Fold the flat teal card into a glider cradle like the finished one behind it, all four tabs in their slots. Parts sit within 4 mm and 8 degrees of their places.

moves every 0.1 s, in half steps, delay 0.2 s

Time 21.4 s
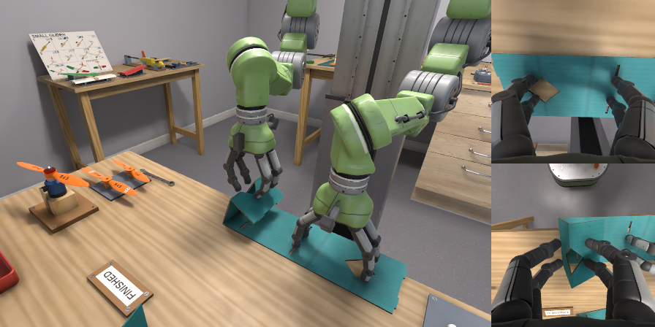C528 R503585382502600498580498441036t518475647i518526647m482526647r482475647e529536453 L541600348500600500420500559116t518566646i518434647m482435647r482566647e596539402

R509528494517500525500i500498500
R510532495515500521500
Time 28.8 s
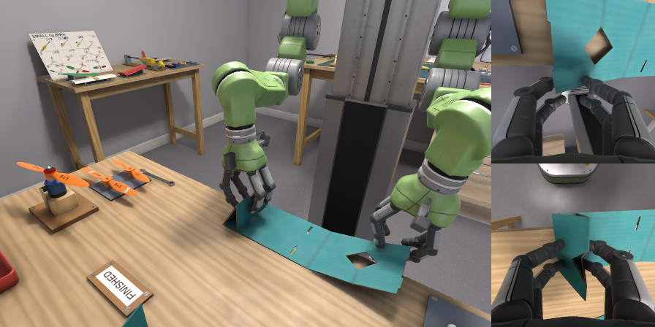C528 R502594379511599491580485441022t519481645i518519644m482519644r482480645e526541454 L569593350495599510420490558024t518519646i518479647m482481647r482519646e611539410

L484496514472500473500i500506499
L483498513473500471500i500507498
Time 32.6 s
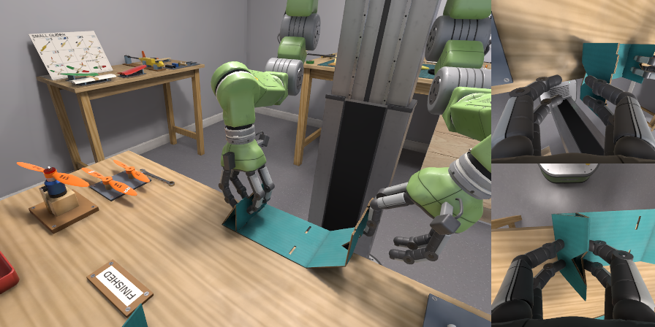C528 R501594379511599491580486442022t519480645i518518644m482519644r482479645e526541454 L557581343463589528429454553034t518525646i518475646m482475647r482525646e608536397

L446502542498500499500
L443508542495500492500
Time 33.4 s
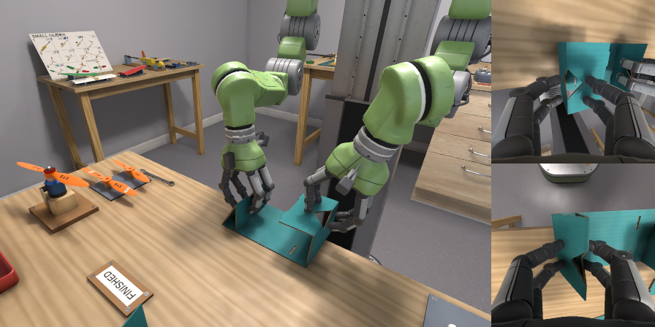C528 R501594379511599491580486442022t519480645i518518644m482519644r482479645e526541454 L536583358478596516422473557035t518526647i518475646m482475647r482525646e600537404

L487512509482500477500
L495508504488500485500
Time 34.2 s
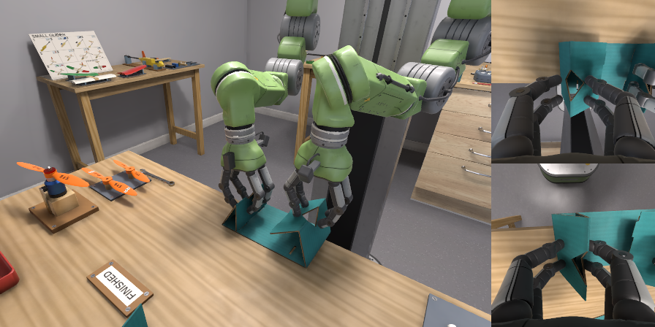C528 R501594379511599491580486442022t519480645i518518644m482519644r482479645e526541454 L533585360497600502419497559034t518525647i518475646m482475647r482526647e595536405

L495520504484500476500
L491526506483500475500r500498500
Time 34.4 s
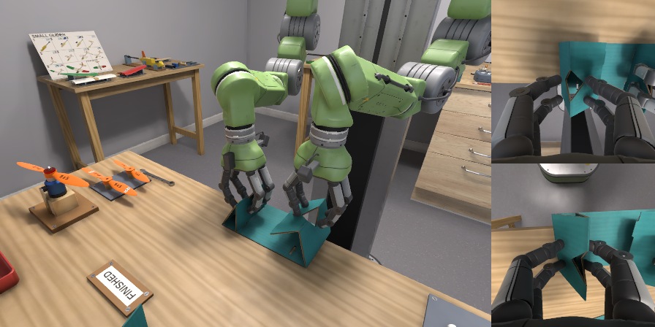C528 R501594379511599491580486441022t519480645i518518644m482519644r482479645e526541454 L533585360501600499419502559034t518525646i518475646m482475647r482526647e593535405

L493532507485500479500
L494534506488500485500
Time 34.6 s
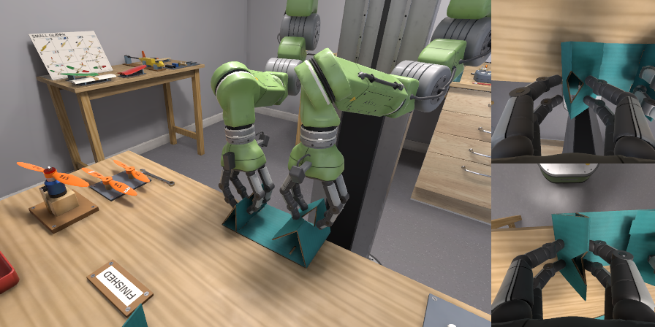C528 R501594379511599491580486442022t519480645i518518644m482519644r482479645e526541454 L532588361510599493420512559034t518525646i518475646m482475647r482525647e590534406

L498532503493500493500i500500501
L499528502497500498500
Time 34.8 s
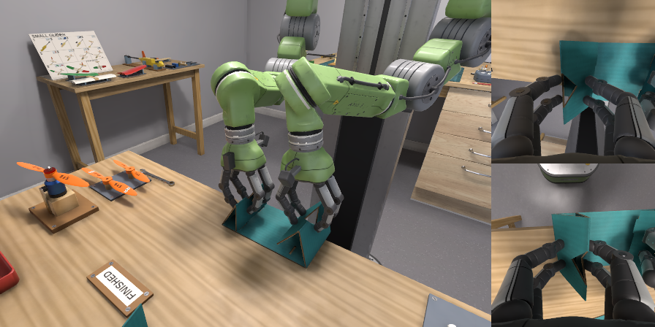C528 R501594379511599491580486441022t519480645i518518644m482519644r482479645e526541454 L531591361517598488421521558035t518525646i518475646m482475647r482525647e587535406

L500524500
L503522499
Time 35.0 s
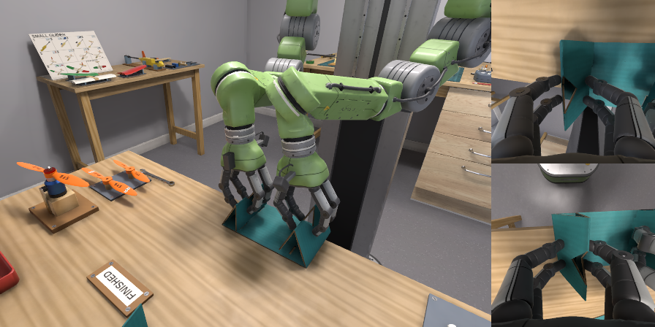C528 R501594379511599491580486441022t519480645i518518644m482519644r482479645e526541454 L531594361519597486421524557035t518525646i518474647m482474647r482525647e587536406

L503514499i500502500
Lt500499500i500505499m500505499r500496499
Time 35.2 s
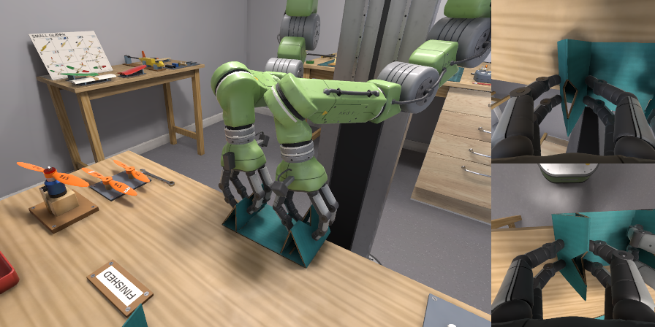C528 R501594379511599491580486441022t519480645i518518644m482519644r482479645e526541454 L531596361519597486422524557037t518525646i518473647m482473647r482525647e587536406

Lt500493499i500513497m500513497r500488497
Lt500488497i500521494m500520494r500481494
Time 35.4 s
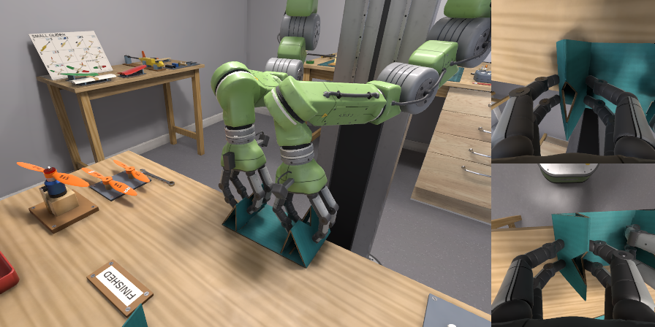C528 R501594379511599491580486442022t519480645i518518644m482519644r482479645e526541454 L531596361519597485421524557037t518526646i518472647m482472647r482525647e587536406

Lt500487496i500524492m500523493r500479493
Lm500522493r500483494e499486497
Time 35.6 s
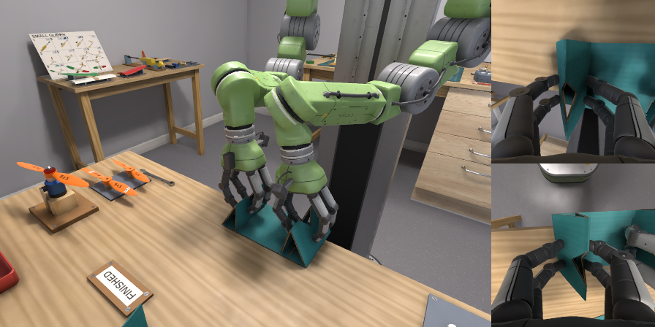C528 R501594379511599491580486442022t519480645i518518644m482519644r482479645e526541454 L531596361519597485421524557034t518523646i518473647m482473646r482523646e587536406

L498508503t500495498i500519494m500518495r500488496
L499508502t500498499i500514496m500514496r500492497
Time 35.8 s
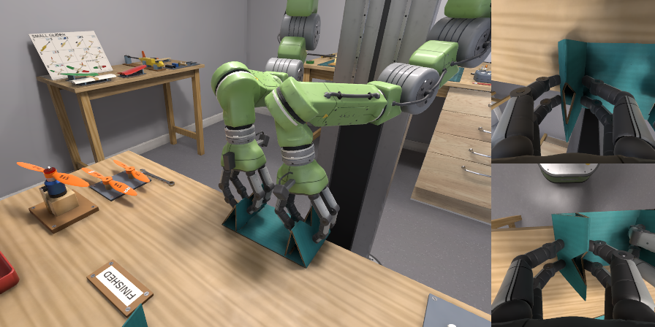C528 R501594379511599491580486441022t519480645i518518644m482519644r482479645e526541454 L532597361520597485421525557024t518517644i518477646m482477645r482517645e587536406

L502508501t500499500i500512497m500512497r500493498
L503510499t500501500i500511497m500510497r500495498
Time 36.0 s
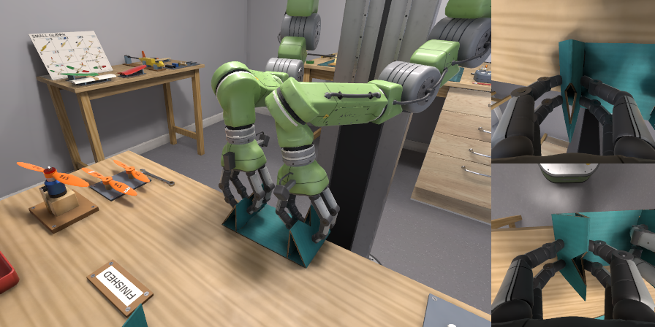C528 R501594379511599491580486441022t519480645i518518644m482519644r482479645e526541454 L532597361520597485422525557024t518517644i518477646m482477645r482517645e587536406

hold
hold
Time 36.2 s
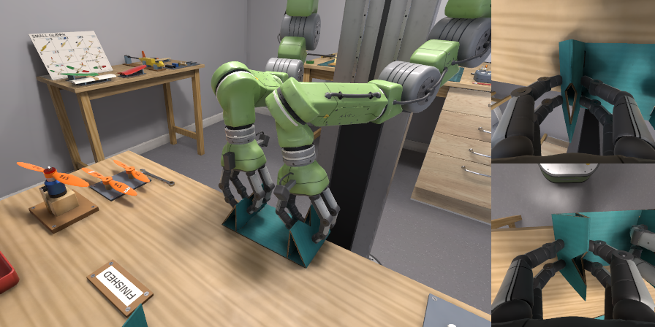C528 R501594379511599491580486442022t519480645i518518644m482519644r482479645e526541454 L532597361520597485421525557024t518518644i518478646m482478645r482518645e587536406

L502510501t500496499i500514496m500513496r500490497
Lt500494498i500516495m500516495r500487496
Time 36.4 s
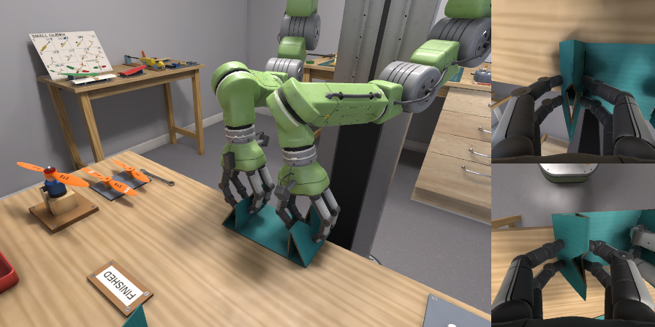C528 R501594379511599491580486441022t519480645i518518644m482519644r482479645e526541454 L532597360519597485421525557025t518519644i518478645m482478645r482518645e587536406

R502516504 Li500517495
R500512500 L498508499t500494498m500516495r500486496
R498510496 L494504494
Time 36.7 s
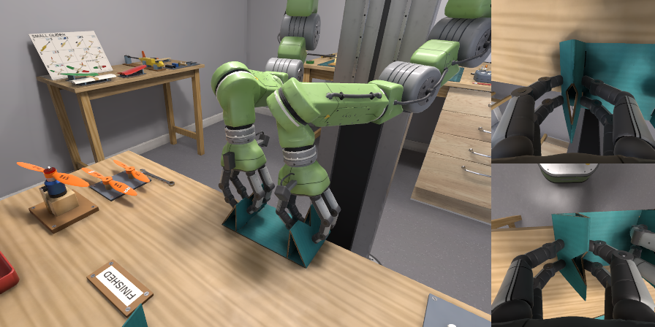C528 R501594379511599491580486441022t519480645i518518644m482519644r482479645e526541454 L532597360519597485421524557024t518518644i518479645m482479645r482518644e587536406

R488508485 L486504482
R477508469 L475504468i500516495r500487496
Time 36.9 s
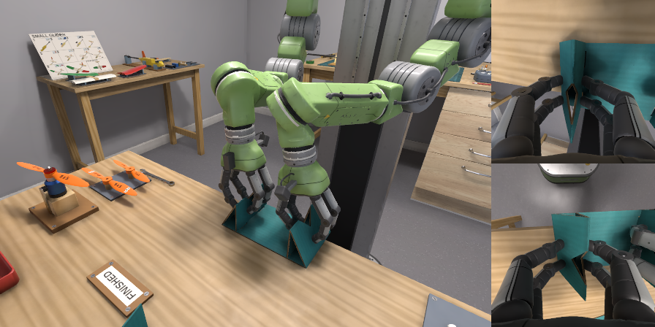C528 R501594379511599491580486441022t519480645i518518644m482518644r482479645e526541454 L532597360520597485421525557024t518518644i518479645m482479645r482518645e587535406

R468510457 L468504457i500515495m500515496
R466510453 L464506452t500495498r500488496
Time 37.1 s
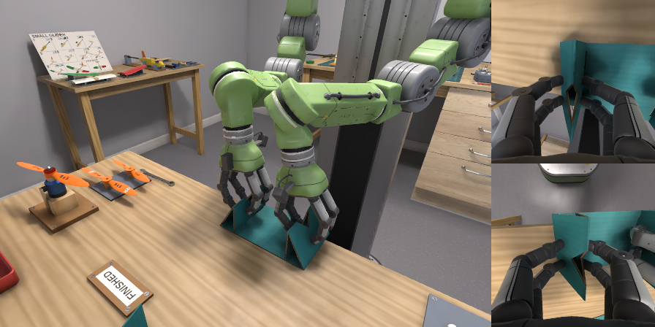C528 R499594376511599491580486441022t519480645i518518644m482518644r482479645e524540451 L530597357520597485422525557024t518519644i518479645m482479645r482518645e584534404

R466510455 L466504453i500514496m500514496
R472510461 L471504460t500495499
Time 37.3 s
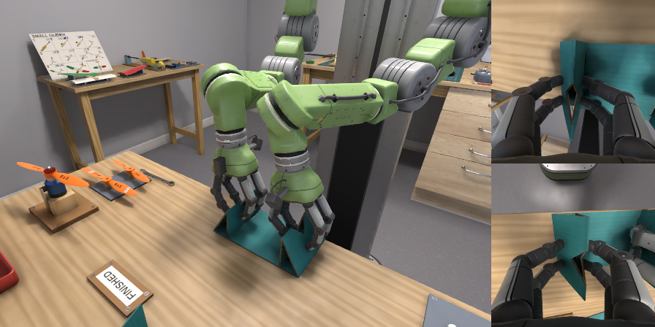C528 R495594371511599491580486441022t519480645i518518644m482518644r482479645e522538446 L526597352520597485421525557024t518519644i518479645m482479645r482518645e580532400

R480510471 L479504470
R487510480 L487504480
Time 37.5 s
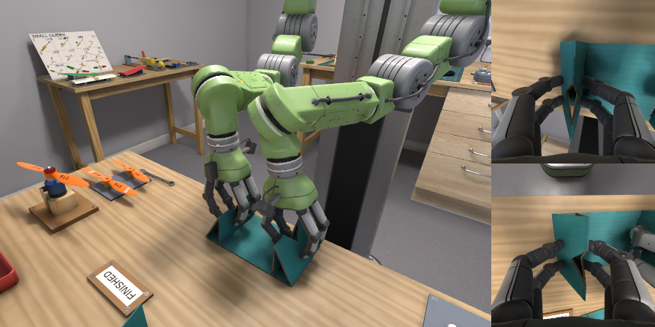C528 R492594367511599491580486441022t519480645i518518644m482518644r482479645e519536441 L523597348520597486422525557024t518519644i518479645m482479645r482518645e576530397

Lt500495498i500513496m500512496r500489496
L498506496t500496499i500511497m500511497r500491497
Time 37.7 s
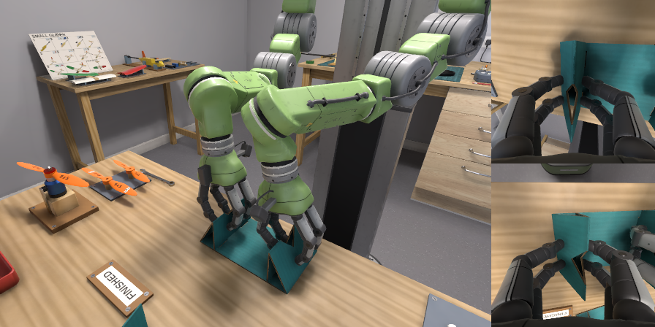C528 R491594365511599491580486441022t519480645i518518644m482518644r482479645e518535439 L521597346520597486422525557024t518519645i518479645m482479645r482518645e574529396

Lt500497499i500510497m500510497r500492497
hold
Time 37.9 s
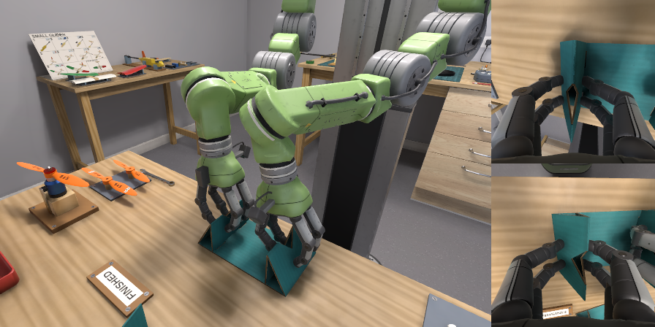C528 R490594365511599491580486441022t519480645i518518644m482518644r482479645e518535439 L521597346520597485421524557024t518519645i518479645m482479645r482518645e574529395

Rt500508498i500489497m500489497r500513496 Lt500498499i500507498m500507498r500494498
R500508500t500503499i500496499m500496499r500505499 L500504500t500499500i500503500m500502500r500498500
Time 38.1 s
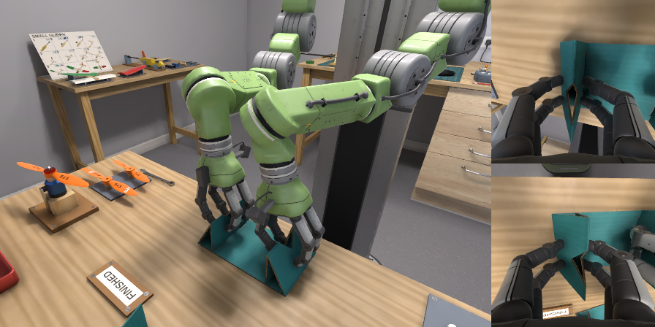C528 R490594365511599491580486441023t519480646i518518644m482518645r482479645e518535439 L521597346520597485422524557025t518519645i518479645m482479645r482519645e574529395

R500506500t500499500i500501500m500501500r500499500 L500502500t500501500i500499500m500499500r500500501
Rt500499500i500501500m500501500 Li500499500m500499500r500501500
R502502501t500498500i500502500m500502500r500498500 L501498498t500502500i500498500m500498500r500502500
R502482501t500497500i500502500m500502500r500497500 L503478499503500502500t500503500i500498500m500498500r500503500
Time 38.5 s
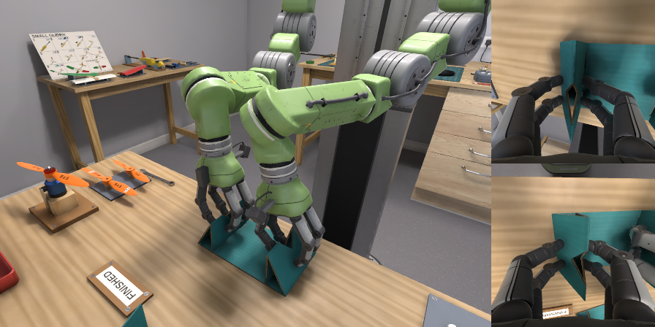C528 R490594365511599491580486441025t519479645i518520645m482520645r482479645e518535439 L521597346520597485422524557026t518520645i518478646m482477645r482520645e574529395

R502456501501500503500t500494500i500506500m500506500r500493500 L503452499504500505500t500506500i500495500m500495500r500507500
R500432504503500507500t500494501i500507501m500507501r500494501 L506430499506500509500t500506501m500495501r500507501
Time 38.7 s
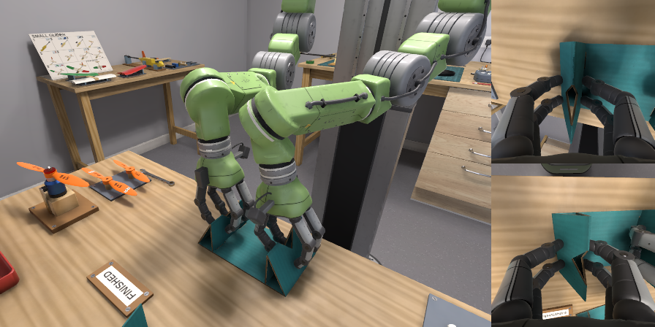C528 R490594364512599492580486441027t519478645i518521645m482521645r482478645e518535439 L521596345520597486422524557029t518521645i518476646m482476645r482521645e574528395

R496420510506500509500t500495501i500507501m500507501r500495501 L512418496509500513500t500506501i500496501r500506501
R488416519508498510500 L524412492509500515500t500504501i500497501r500504501
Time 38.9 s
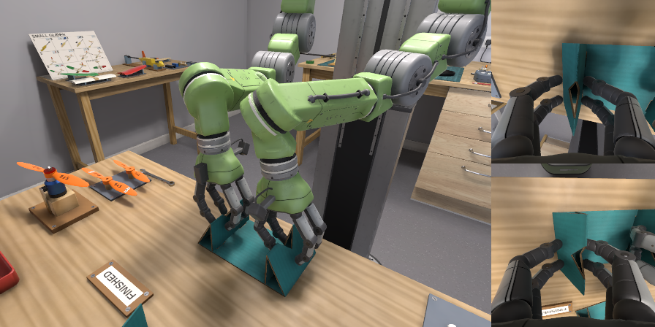C528 R490589364510599492580487441033t519474645i518524645m482524645r482474645e518533439 L521591345517598487421522558035t518525645i518474646m482474645r482524645e576527395

R481416526508500510500i500503501m500503501 L535412486511500516500m500498501
R478424543507500507500t500499500 L550420484512500515500m500499500r500502500
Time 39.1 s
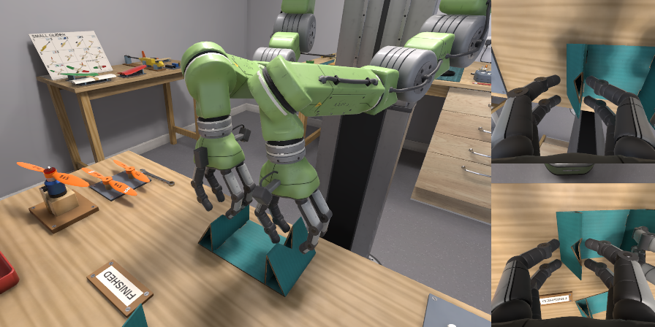C528 R489580365507600494580491441040t519472646i518528646m482528646r482471646e518529438 L522582345512599491420515558040t518528646i518472646m482472646r482528646e579525395

R479432556507500507500r500499500 L562428484511500512500m500499500
R481446564506500506500 L568444489509500508500
